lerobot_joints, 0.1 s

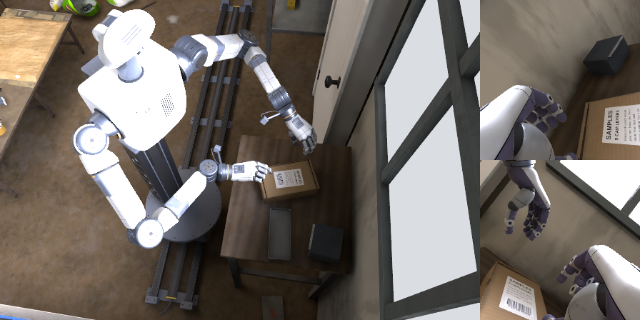R joints 49 17 -100 105 -39 -54 94, 457 154 141, 53 45 -72, 55 46 69, 30, tips 14 15 124, 15 77 126, 7 44 74, -10 40 66, -21 39 60. L joints -5 59 -8 120 33 -45 28, 509 328 167, 28 -4 -96, -94 17 -28, 42, tips 14 -18 124, 22 -75 126, 4 -75 126, -13 -75 122, -27 -77 109. Torso joints 840. Base. Camera 812 -361 1435, -32 35 -88, 77 63 -3
{"right_j1.pos": 49.1, "right_j2.pos": 17.3, "right_j3.pos": -99.9, "right_j4.pos": 104.9, "right_j5.pos": -39.0, "right_j6.pos": -53.8, "right_j7.pos": 94.1, "right_grip.pos": 31, "right_thumb_x.pos": 14.5, "right_thumb_y.pos": 15.3, "right_thumb_z.pos": 123.7, "right_index_x.pos": 15.3, "right_index_y.pos": 77.0, "right_index_z.pos": 126.1, "right_middle_x.pos": 6.7, "right_middle_y.pos": 43.7, "right_middle_z.pos": 74.4, "right_ring_x.pos": -9.6, "right_ring_y.pos": 40.4, "right_ring_z.pos": 66.2, "right_little_x.pos": -21.2, "right_little_y.pos": 39.2, "right_little_z.pos": 59.6, "left_j1.pos": -5.1, "left_j2.pos": 58.5, "left_j3.pos": -8.3, "left_j4.pos": 120.4, "left_j5.pos": 33.4, "left_j6.pos": -45.3, "left_j7.pos": 28.2, "left_grip.pos": 44, "left_thumb_x.pos": 14.0, "left_thumb_y.pos": -17.6, "left_thumb_z.pos": 123.7, "left_index_x.pos": 22.0, "left_index_y.pos": -74.7, "left_index_z.pos": 125.8, "left_middle_x.pos": 3.9, "left_middle_y.pos": -75.1, "left_middle_z.pos": 125.5, "left_ring_x.pos": -12.8, "left_ring_y.pos": -74.9, "left_ring_z.pos": 121.8, "left_little_x.pos": -27.4, "left_little_y.pos": -77.0, "left_little_z.pos": 109.0, "t1.pos": 840.1, "forward.pos": 0.0, "left.pos": 0.0, "turn_left.pos": 0.0}

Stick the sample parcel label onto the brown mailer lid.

{"right_j1.pos": 50.0, "right_j2.pos": 20.9, "right_j3.pos": -100.3, "right_j4.pos": 112.6, "right_j5.pos": -37.2, "right_j6.pos": -57.0, "right_j7.pos": 91.2, "right_grip.pos": 29, "right_thumb_x.pos": 14.3, "right_thumb_y.pos": 17.5, "right_thumb_z.pos": 123.7, "right_index_x.pos": 15.2, "right_index_y.pos": 77.1, "right_index_z.pos": 126.1, "right_middle_x.pos": 6.7, "right_middle_y.pos": 43.7, "right_middle_z.pos": 74.5, "right_ring_x.pos": -9.8, "right_ring_y.pos": 40.5, "right_ring_z.pos": 66.3, "right_little_x.pos": -20.8, "right_little_y.pos": 39.3, "right_little_z.pos": 59.1, "left_j1.pos": -13.7, "left_j2.pos": 65.1, "left_j3.pos": 0.2, "left_j4.pos": 123.6, "left_j5.pos": 38.0, "left_j6.pos": -42.9, "left_j7.pos": 29.9, "left_grip.pos": 44, "left_thumb_x.pos": 15.0, "left_thumb_y.pos": -18.6, "left_thumb_z.pos": 124.7, "left_index_x.pos": 21.0, "left_index_y.pos": -74.7, "left_index_z.pos": 125.9, "left_middle_x.pos": 3.9, "left_middle_y.pos": -75.4, "left_middle_z.pos": 125.5, "left_ring_x.pos": -12.8, "left_ring_y.pos": -75.9, "left_ring_z.pos": 121.6, "left_little_x.pos": -27.3, "left_little_y.pos": -77.5, "left_little_z.pos": 108.8, "t1.pos": 839.5, "forward.pos": 0.0, "left.pos": 0.0, "turn_left.pos": 0.0}
